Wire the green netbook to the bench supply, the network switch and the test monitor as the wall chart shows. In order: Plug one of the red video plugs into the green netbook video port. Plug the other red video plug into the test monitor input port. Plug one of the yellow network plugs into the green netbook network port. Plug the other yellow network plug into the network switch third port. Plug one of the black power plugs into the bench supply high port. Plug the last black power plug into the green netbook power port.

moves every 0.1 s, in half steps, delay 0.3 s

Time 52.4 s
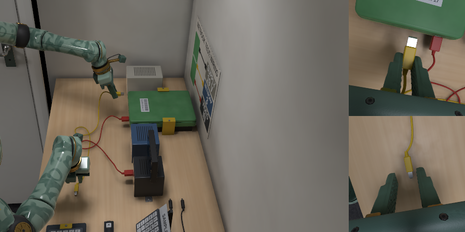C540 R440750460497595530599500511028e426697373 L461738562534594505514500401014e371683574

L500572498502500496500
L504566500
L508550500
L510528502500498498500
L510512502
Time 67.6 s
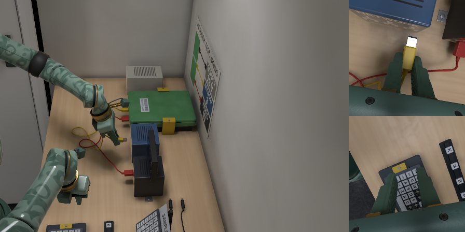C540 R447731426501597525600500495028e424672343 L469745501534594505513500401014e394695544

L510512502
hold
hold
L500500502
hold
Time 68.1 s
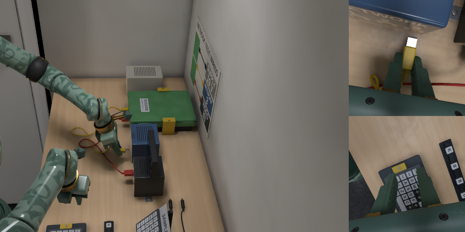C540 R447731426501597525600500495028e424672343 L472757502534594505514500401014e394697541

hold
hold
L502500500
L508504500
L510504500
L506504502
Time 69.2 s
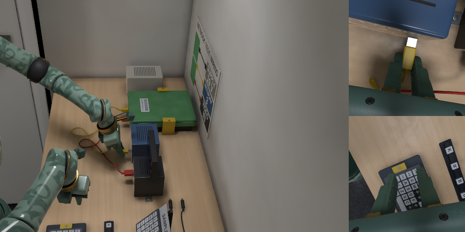C540 R447731426501597525600500495028e424672343 L474758502534594505514500401014e395697539

L526496506
L522496506
hold
hold
L506498502
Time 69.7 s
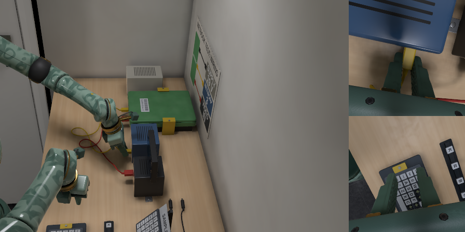C540 R447731426501597525600500495028e424672343 L477758502532595505513500401014e398695537

L496500500
L494500500
hold
L494498500
hold
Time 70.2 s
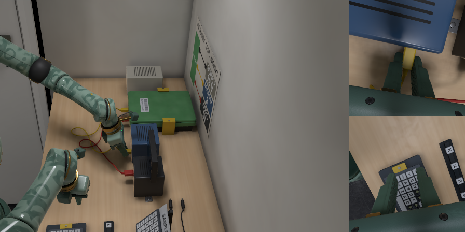C540 R447732426501597525600500495028e424672343 L477758502534594505514500401014e397696538

hold
L494498500500500502516
hold
L496498500500500500500
hold
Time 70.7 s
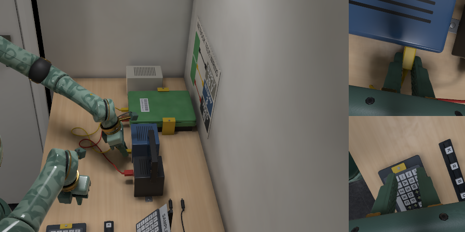C540 R447732426501597525600500495028e425672343 L477758502534594505513500401014e397696538

L500498500
L498490500
L494480500
L488464498
L482456496
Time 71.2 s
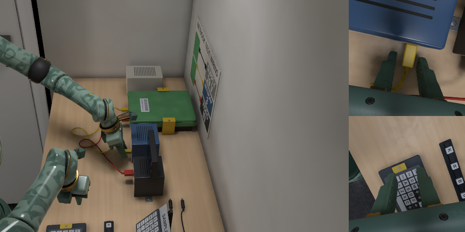C540 R447732426501597525600500495028e424672343 L476758503534594505513500401030e397696538

L478466492496502500500
L474480486490504500500
L462482474480508502500
L446476462472512502500
L434470455468516502500e460506544
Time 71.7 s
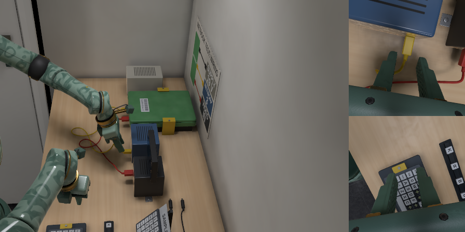C540 R447731426501597526600500495028e424672343 L472749501534594503513499401030e395696542

L430468453466516502500
L430468453466516502500
L430466451464516502500
L428466451464516502500
L428466453466516500500
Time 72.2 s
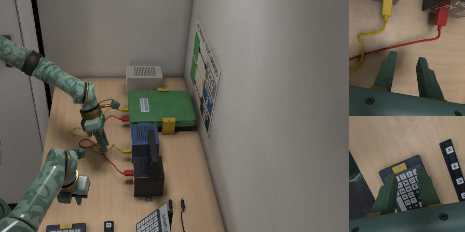C540 R447731426501597526600500495028e424672343 L458742492532592477502475403030e385698551

L432466455466516500500
L438470459468514502500
L454478470478510502500
L472486482486508502500
R500500500 L488494492
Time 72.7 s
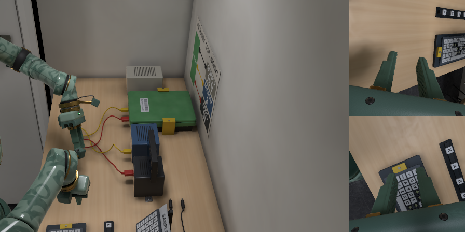C540 R447731426501597526600500495028e424672343 L439733479526579445489446417030e373700559

L496498496
hold
hold
hold
B503498505
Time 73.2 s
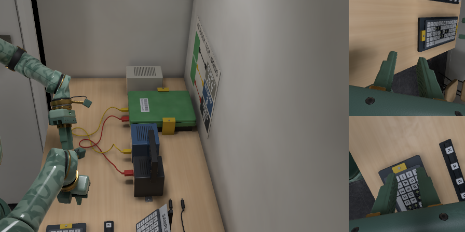C540 R447732426501597525600500495028e425672343 L432730475522572435485436424030e369700560

B509494515
L502500500 B515491525
B520488533
B524486540
B526485544
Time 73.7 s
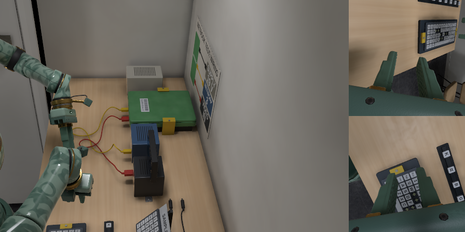C540 R450731428501597525600500498028e429672344 L434730476524572435487436424030e368700560

B527484544
B526485542
B523486539
B519489532
B513492522
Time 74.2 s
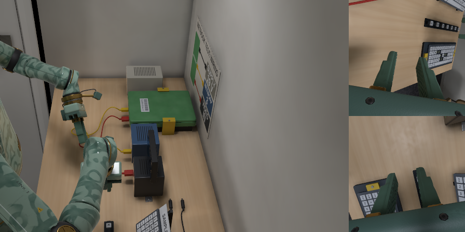C540 R468732440496597525599500514028e458672353 L445730485533572440499436423030e366700558

B507495511
hold
hold
hold
hold
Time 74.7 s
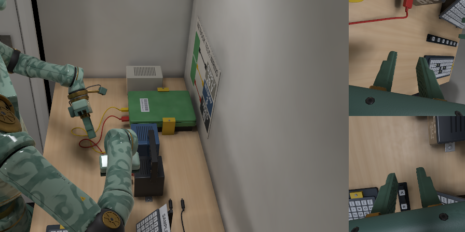C540 R477732448494597525597500522028e478672362 L450730491538572443506436423030e365700556

hold
hold
hold
hold
R502500499 L501500498
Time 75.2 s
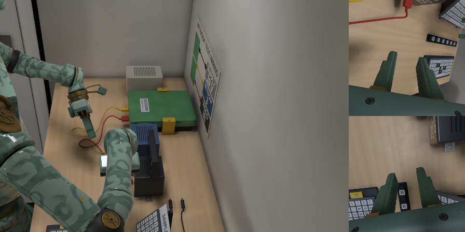C540 R477732448494597525598500522028e478672362 L450730491538572443506436423030e365700556

R513504498 L501500488
R531510494498498499500 L501498475
R557520489496496499500 L502498457
R583528486494496498500 L505498445
R597532488494494498500 L504500451498500499500
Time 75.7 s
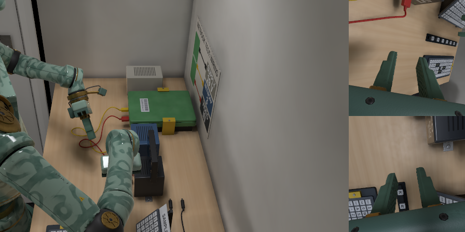C540 R479732447494597525597500522028e478672362 L450730489538572443506436423030e366701556

R603532496496490499500 L501498467
R604532507499488498500 L500498485
R597532516499486498500
R585532524500486500500 L500500500
R566532531500486500500
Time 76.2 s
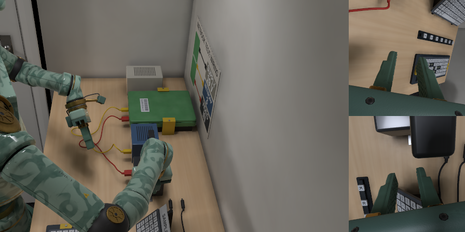C540 R503741445493598520596501529028e480673367 L451730478538572442506436424030e371705550

R539534538498488501500
R517532542497490503500
R507524535
R502514521500496500500
R502504509500498500500
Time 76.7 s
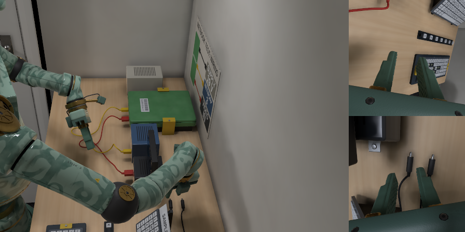C540 R521750453488598518591504541028e483679386 L451730478539572442506436424030e371705549

R499500504
hold
hold
R500506500
R498516499
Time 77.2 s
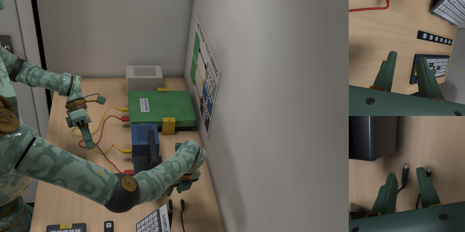C540 R521753457486598517590506543028e483680394 L451730478539572442506435424030e371705549

R494530498
R492540498502500501500
R492544498
R493540496
R494532498
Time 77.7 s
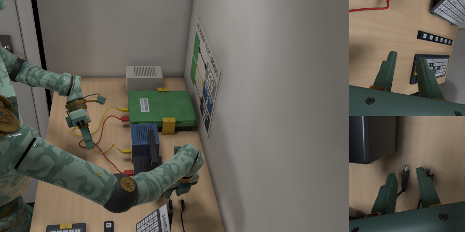C540 R521758456486598517590506543028e483682395 L451730478539572442506435424030e371705549

R498518499
R496512499
hold
hold
R498508499499500502472
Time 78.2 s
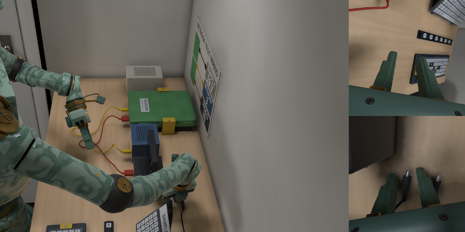C540 R520765456486597518590505543028e480686398 L450730478539572442505435424030e371705549

R498502499
R496494499
R496480499
R499460496
R501446490502502499500
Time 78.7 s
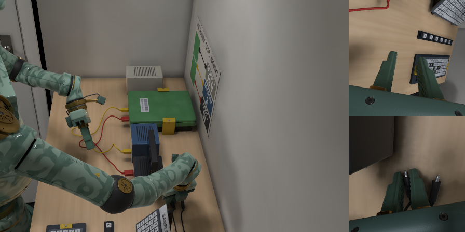C540 R520765456486597518590505543010e480686397 L451730478538572442506435424030e371705549

R500446477503508497500
R493450467505516497500
R475458464505522504500
R456468466508526509500
R435478473509530513500
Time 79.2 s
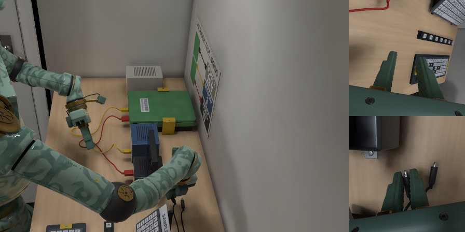C540 R520753453489597520592502539010e482682389 L451730478538572442506435424030e371705549

R421486479510532517500
R410492489509532519500
R401496496509532519500e476490445
R402498507510532517500e479492457
R405496518511532518500
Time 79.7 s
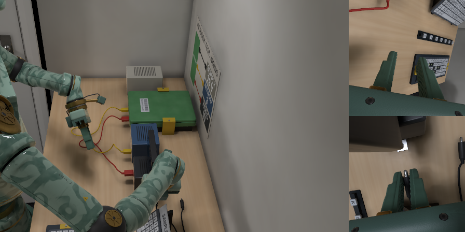C540 R504747445487594531599509513010e478678368 L451730478538572442506435424030e371705549

R414494523512532518500
R428494525510532517500
R449494525510532517500
R466494524510532517500
R475494522510532517500
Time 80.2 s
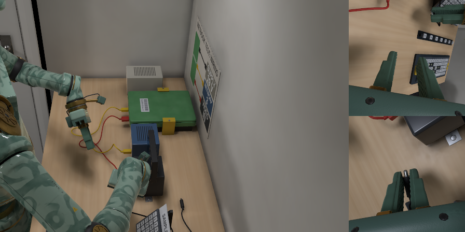C540 R480746449484589544596525484010e472677358 L451730478538572442506435424030e371705549

R479494521510532515500
R481492522510532515500
R482492520510532515500
R482494520510532515500
R482494520510532515500
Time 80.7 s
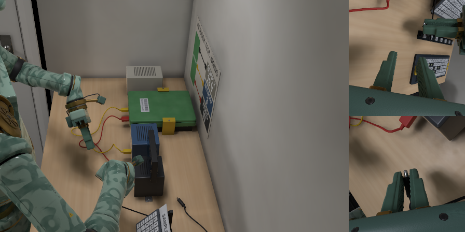C540 R471744456486582556582541460010e469680356 L451730478538572442506435424030e371705549

R481492522510532515500
R482494520510532515500
R484494520510532515500
R484492520508532515500
R484494518508532517500
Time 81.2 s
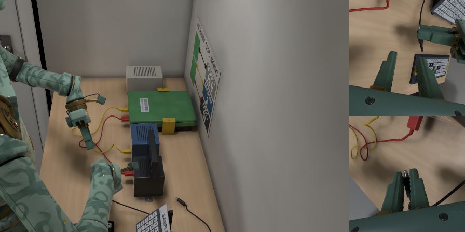C540 R467743461493574567559557443010e464685354 L451730478538572442506435424030e371705549

R484494520510532517500
R484494520510532515500
R482494518510532515500
R483494516508530515500
R485494516507528512500
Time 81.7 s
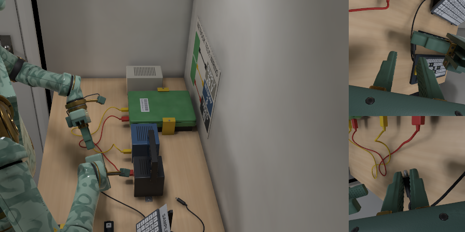C540 R462741467504568574530570435010e456693354 L451730478538572442506435424030e371705549

R490496512506522508500
R494498507505514506500
hold
hold
hold
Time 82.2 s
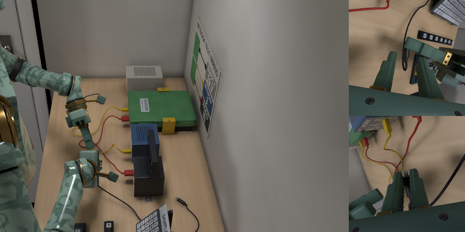C540 R459740471515563576506576436010e442703357 L451730478539572442506435424030e371705549

L500508494501506496500
L498518485502510492500
L499532475501512490500
L503540470501516488500
L507538469501512490500
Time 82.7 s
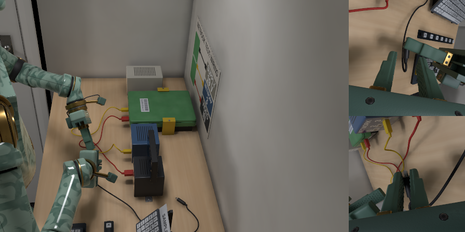C540 R459740471515563576504577436010e441704357 L451731477538571441502436423030e371705549

L510532472500506494500
L510522480
L505512489
L502506494
L501502498
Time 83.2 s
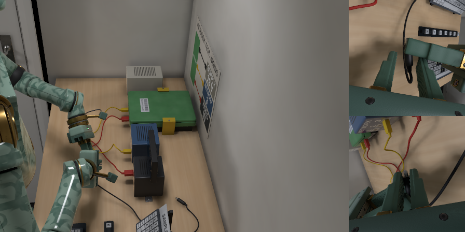C540 R459740471515563576504577436010e441704357 L452741469538569438489436423030e371709543

hold
R499496502
L500500500500500500470
hold
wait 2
R498500501500500500515 L499500496
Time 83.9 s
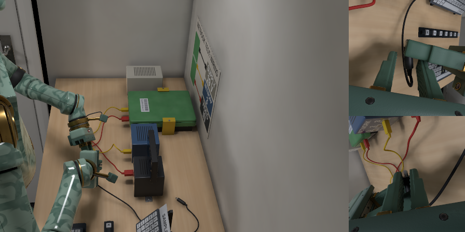C540 R459740471515563576504576436010e441704357 L453741468538568438489436424028e371710542

hold
L501500498
hold
R499498498
R498492491
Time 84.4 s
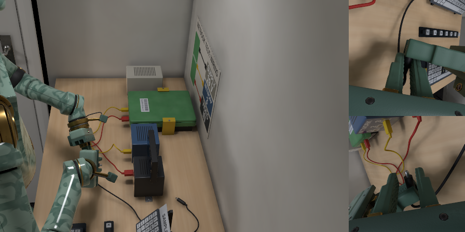C540 R459740471516563576505576436025e441704357 L453742468538568438489436424011e371710541

R495484482
R493472467
R492466454
R503480461
R514500475498498499500
R524512476495492496500
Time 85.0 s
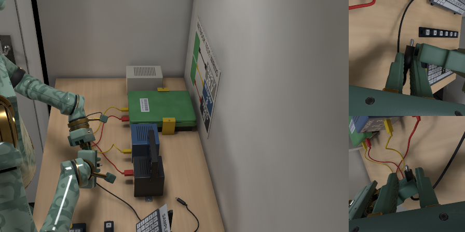C540 R458736467515563576504576436025e441701353 L453742468538568438489436424011e371710541

R531514471490484493500
R531506473482478489500
R525500478479476486500
R522500481477474485500
R522500481477472485500
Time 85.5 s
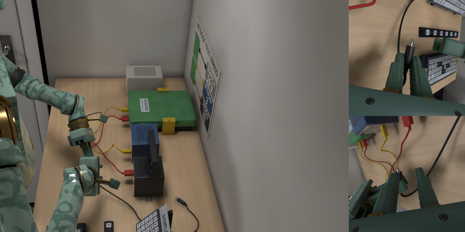C540 R462736458513566574511573433025e447691346 L453742468538568438489436424011e371710541

R522498481477472485500
R522496481477472485500
R522498481477472485500
R524498480478474483500
R524498480478474483500
